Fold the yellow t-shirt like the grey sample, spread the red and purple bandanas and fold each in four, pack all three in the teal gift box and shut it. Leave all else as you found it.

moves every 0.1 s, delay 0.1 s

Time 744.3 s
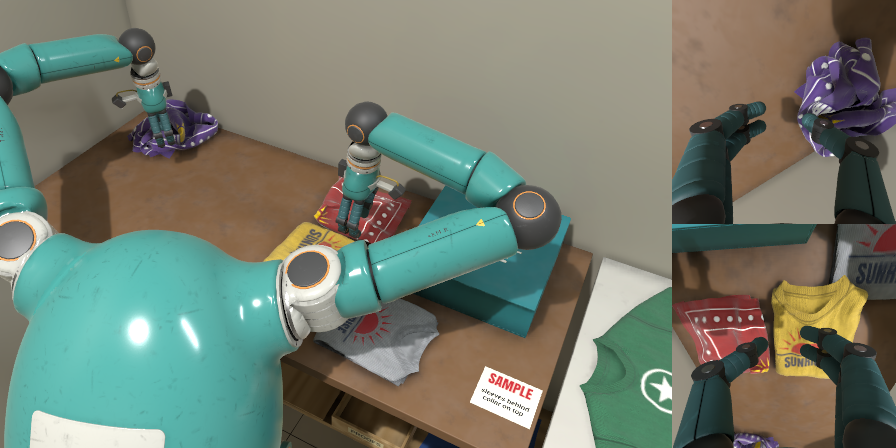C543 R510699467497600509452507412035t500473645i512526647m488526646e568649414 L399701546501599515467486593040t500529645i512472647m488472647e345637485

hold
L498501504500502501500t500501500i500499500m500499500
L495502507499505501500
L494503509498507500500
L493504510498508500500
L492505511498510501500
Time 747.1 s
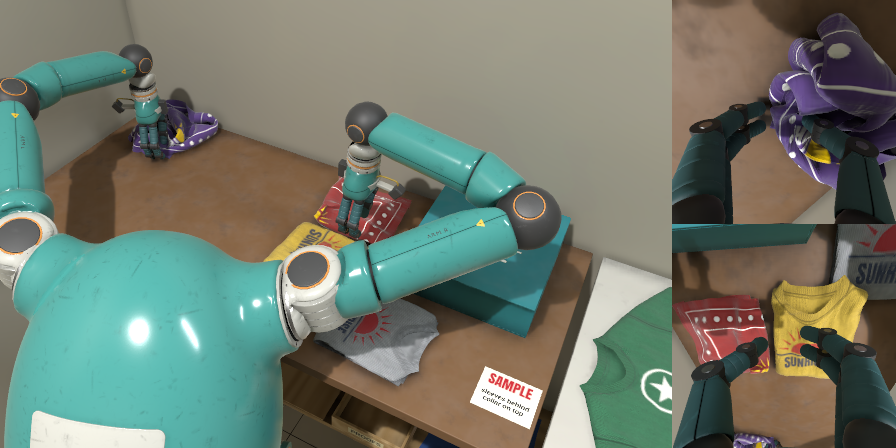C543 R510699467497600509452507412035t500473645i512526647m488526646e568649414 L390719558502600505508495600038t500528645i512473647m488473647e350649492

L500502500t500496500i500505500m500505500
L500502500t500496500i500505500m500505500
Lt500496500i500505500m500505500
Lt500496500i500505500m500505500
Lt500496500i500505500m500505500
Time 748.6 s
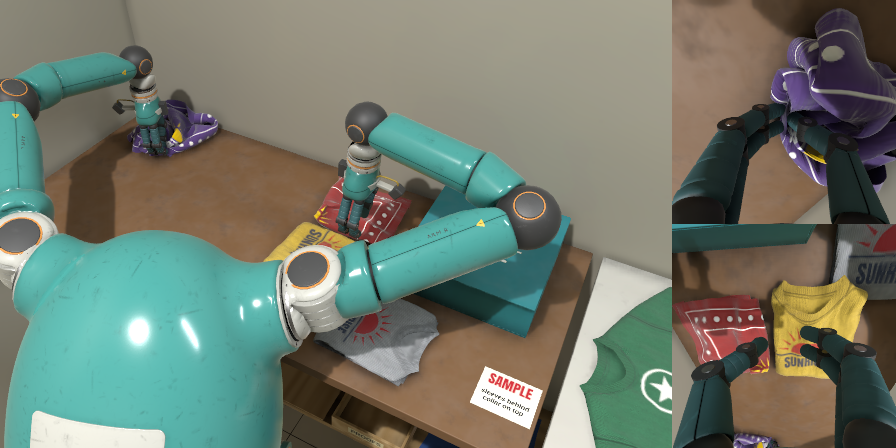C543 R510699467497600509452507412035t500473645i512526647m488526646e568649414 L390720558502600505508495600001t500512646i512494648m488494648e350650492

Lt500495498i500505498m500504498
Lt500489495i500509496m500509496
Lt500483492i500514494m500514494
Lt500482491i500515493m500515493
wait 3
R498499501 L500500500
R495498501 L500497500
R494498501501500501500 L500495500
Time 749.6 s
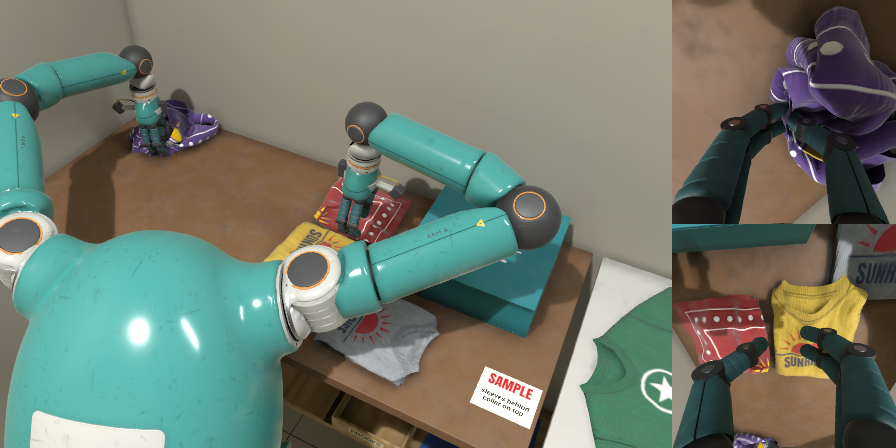C543 R510698467497600509452507412035t500473645i512526647m488526646e568649414 L390720558502600505508495600000t500511646i512496648m488496647e350650492

R494498501 L500494500
R493497501500500501500 L500492499
R492496501500500501500 L501490498
R492497502501500501500 L501489498
R492497502501500501500 L501488498
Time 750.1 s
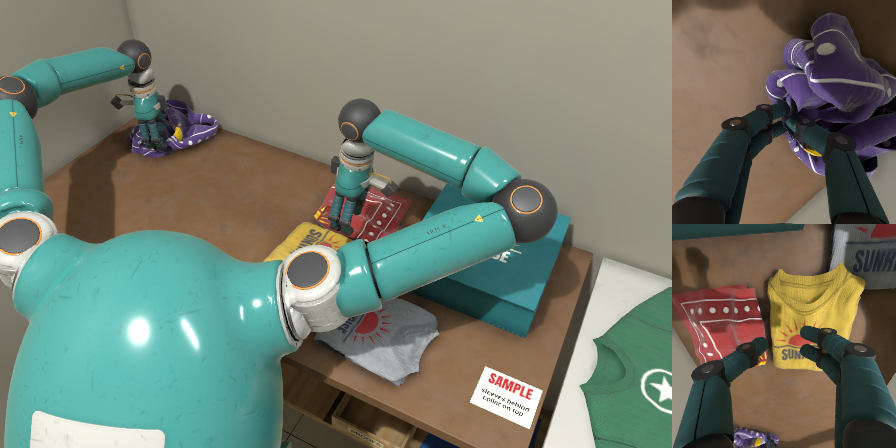C543 R506697468495599510452506412035t500473645i512526647m488526646e567648417 L390716558502600505508495600000t500510646i512497647m488497647e350648492

R492496502501500502500 L501486497501501500500
R491496502 L502484496501502499500
R490497501501500501500 L502481494501502499500
R489497502501500502500 L503479493502501499500
R489496502 L504477491502502499500
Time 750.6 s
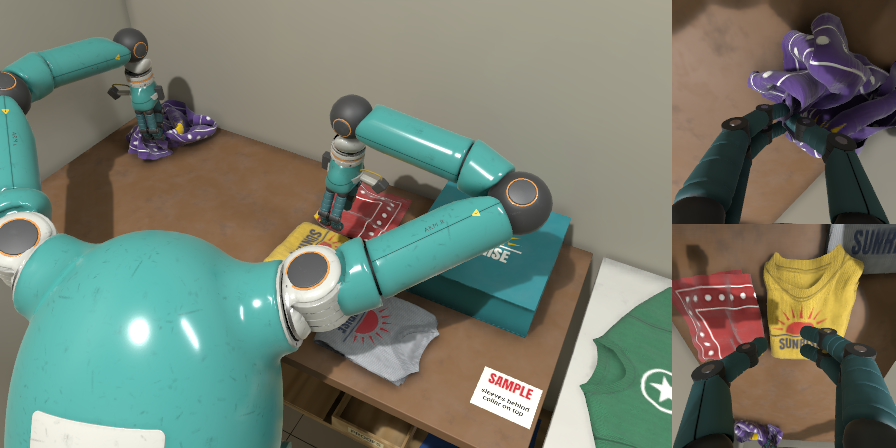C543 R501695469493599512452507413035t500473645i512526647m488526646e566647421 L391707556503600506510494599000t500510646i512497647m488497647e348644490

R490496502501500502500 L505475489502502499500
R490497502 L506473487501502499500
R489497502501500502500 L507472486501502499500
R488497503501499502500 L506473486502502499500e495485490
R488497503501500502500 L506473486502502499500
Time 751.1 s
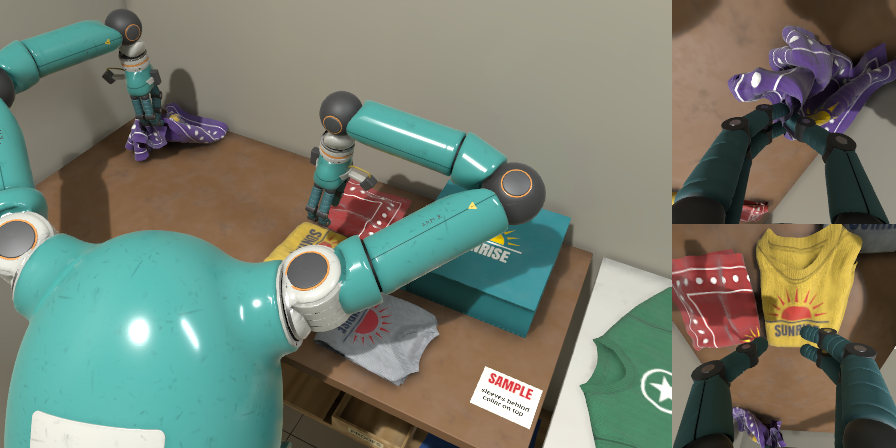C543 R495693470490599513452507413035t500473645i512526647m488526646e564646425 L394693549505599510513490599000t500510646i512497647m488497647e345638485

R488496503501500502500 L507474485502503499500
R488496503 L507475484501503498500
R488497503501500502500 L507475482501504498500
R488497504 L507474481502504498500
R489498503501500502500 L507474480502504498500e492497493
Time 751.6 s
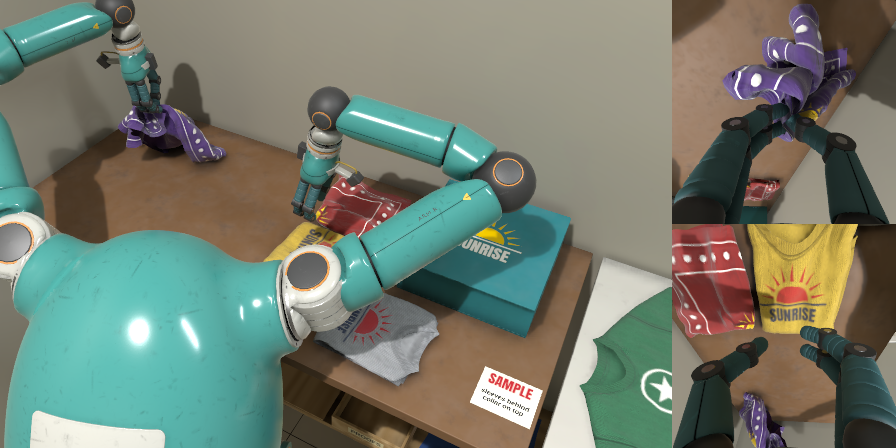C543 R488691472486598515452507413035t500473645i512526647m488526646e562645430 L398679541509599513518486597000t500510646i512497647m488497647e341632480

R489498503502500502500e496495506 L507476480501504498500e493499494
R488497504 L507477480501504498500e494500496
R488497504501500502500 L508477479502505498500e495499496
R489498503 L507480480502504498500
R489498503501500502500 L508481481501504498500
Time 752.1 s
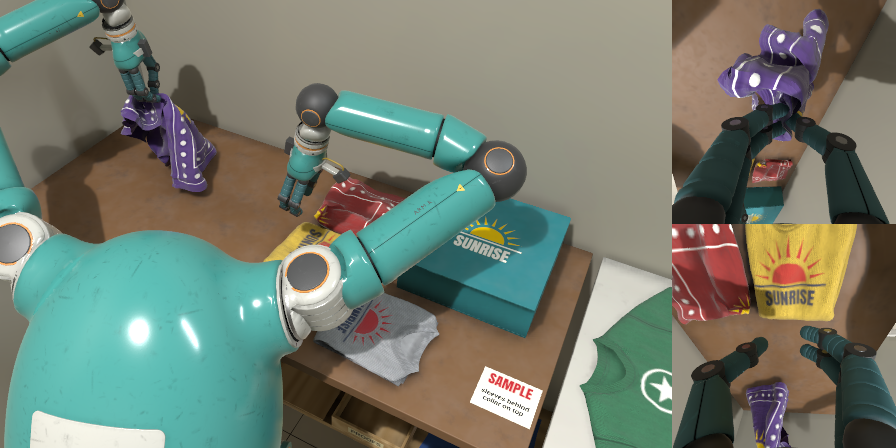C543 R482690474483597517451507413035t500473645i512526647m488526646e559643435 L402666530514598516525481595000t500510646i512497647m488497647e338631477

R489498503 L507483482501504498500
R490498503501500502500 L507486483501504498500e497501499
R490498503 L506488485501503498500e498502500
R491498503501499501500 L506489487501503498500
R491498503501499501500 L505490487500503498500
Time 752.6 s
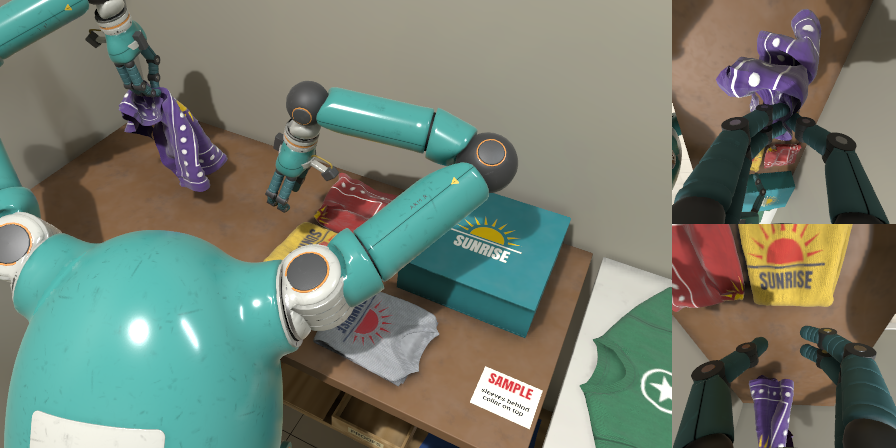C543 R476689476480596519451507413035t500473645i512526647m488526646e556642439 L407657520518597518531477592000t500510646i512497647m488497647e336629475

R491498503501500502500 L505491487500503498500
R492499503 L505492489500502498500
R493499503501500501500 L504493490500502498500
R493499503501500501500 L504495491500503499500
R493499502500500501500 L504496491501502499500
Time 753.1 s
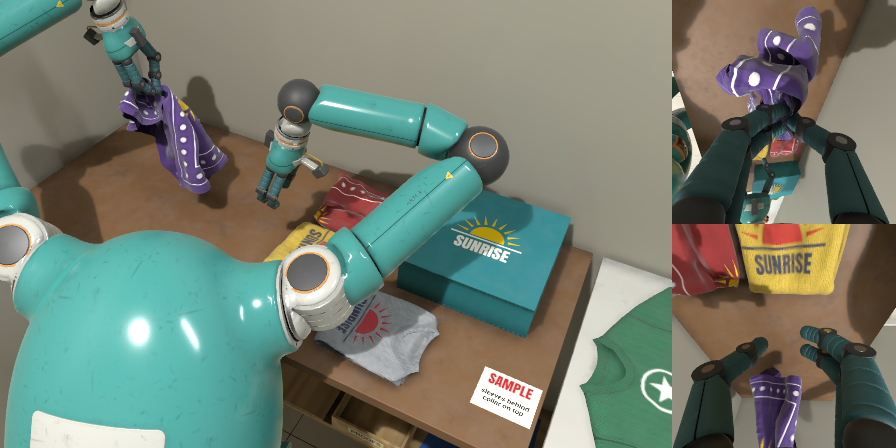C543 R471688478478595520452507413035t500473645i512526647m488526646e554642443 L409652514523596517534476591000t500510646i512497647m488497647e335628473

R494499502500500501500 L504496492501502499500e499503502
R495500502 L503496494500502498500e499506504
R497500501 L502499497
L500500499
hold
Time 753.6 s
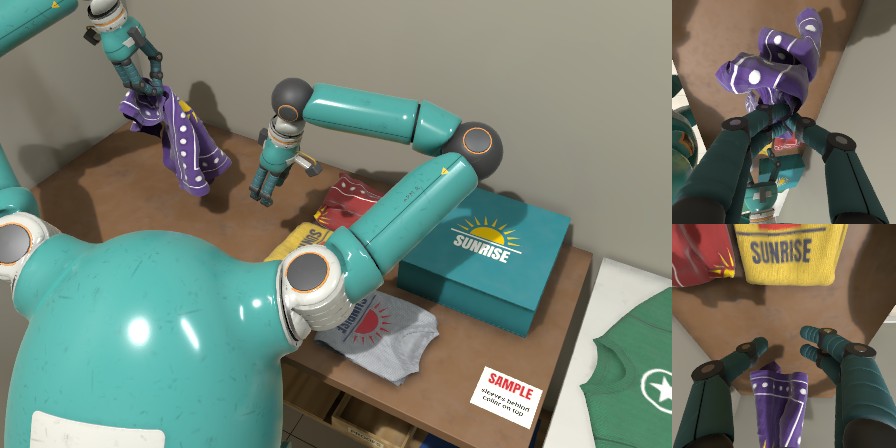C543 R468688479477595520451507413035t500473645i512526647m488526646e552642445 L411650510526595517537474589000t500510646i512497647m488497647e335629474

R500500500
hold
hold
hold
hold
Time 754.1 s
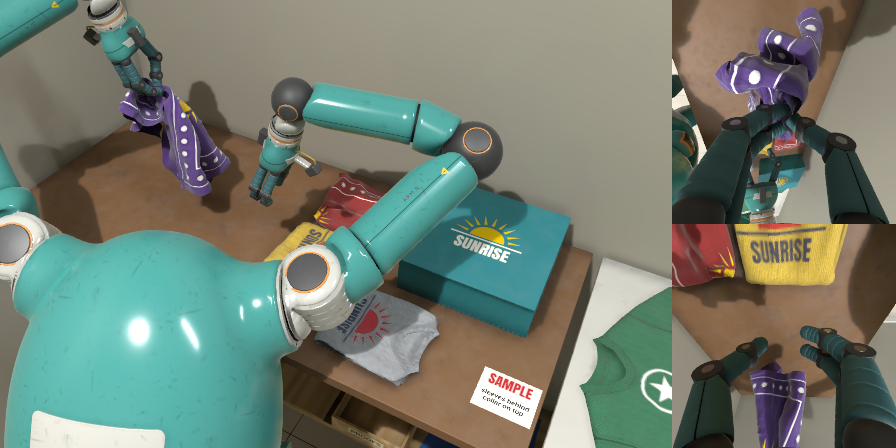C543 R468687479477595520451507413035t500473645i512526647m488526646e552642445 L411650510526595517537474589000t500510646i512497647m488497647e335629474

hold
hold
hold
hold
hold
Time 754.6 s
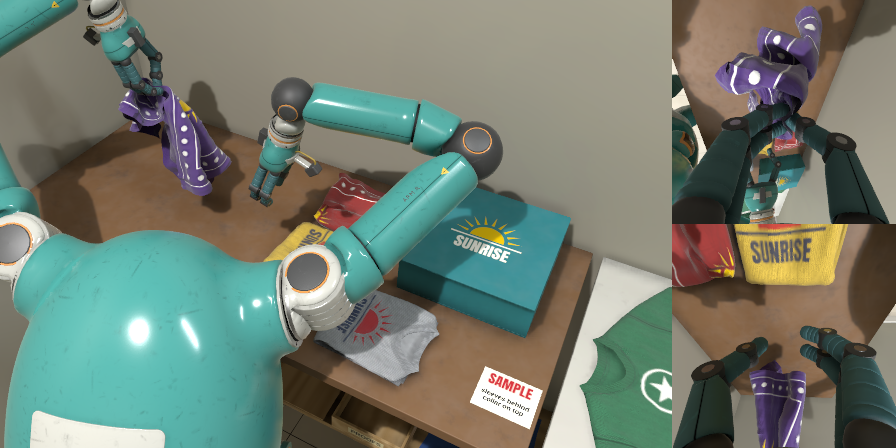C543 R468687478477595520451507413035t500473645i512526647m488526646e552642445 L411650510526595517537474589000t500510646i512497647m488497647e335629474

hold
hold
hold
hold
hold
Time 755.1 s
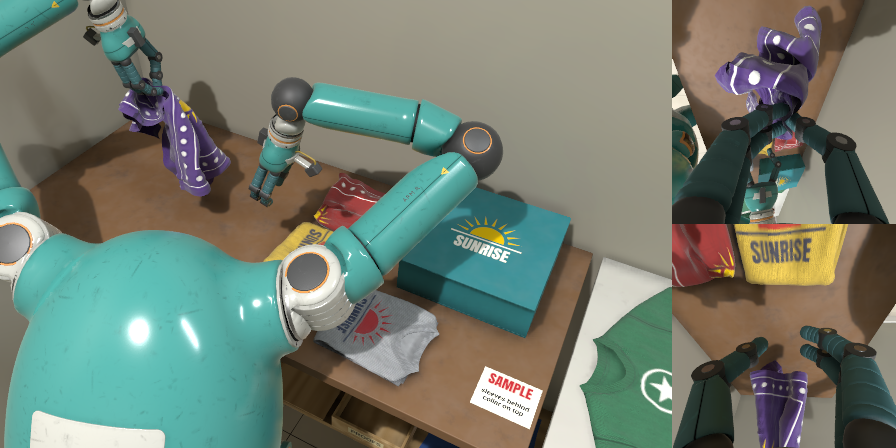C543 R468687478477595520451507413035t500473645i512526647m488526646e552642445 L411650510526595517537474589000t500510646i512497647m488497647e335629474

hold
hold
hold
R499500501501500502500t500498500i500502500m500502500 L500498500500498500500
R497500502501500503500t500489500i500510500m500510500 L500496501500496500500
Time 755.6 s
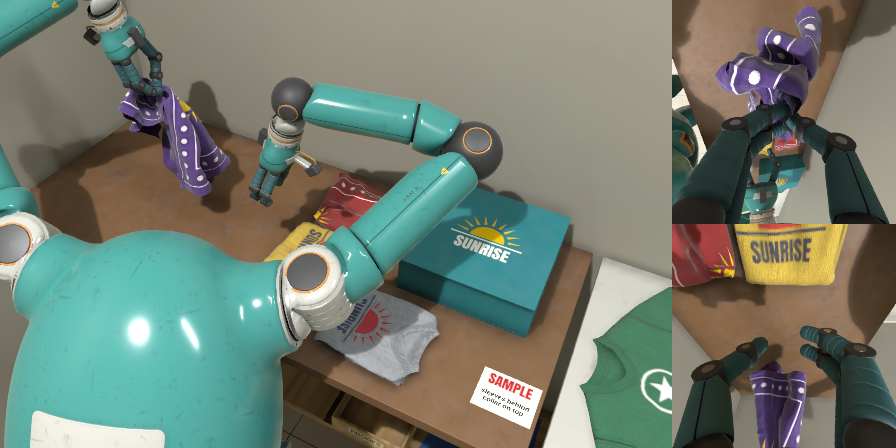C543 R468687478477595520451507413035t500473645i512526647m488526646e552642445 L411650510526595517537474589000t500510646i512497647m488497647e335629474

R497500503501501503500t500488500i500512500m500512500 L501495502500495499500
R496500504502501503500 L501495503500495499500
R496501504502501504500 L500494503500495499500
R496501503501501504500 L500494502500494498500
R495500504502501504500 L501493502500493498500
